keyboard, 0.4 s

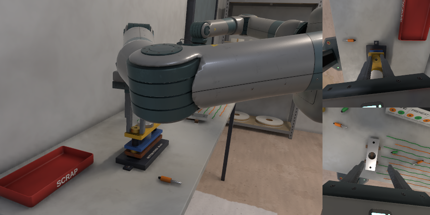R 169 250 1140, 0 100 0, 28 0 96, 84. L -59 281 693, 0 100 0, -98 0 22, 29. Base. Camera 1194, 2 29 96, 100 -6 0

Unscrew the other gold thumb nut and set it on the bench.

L> q1 x29
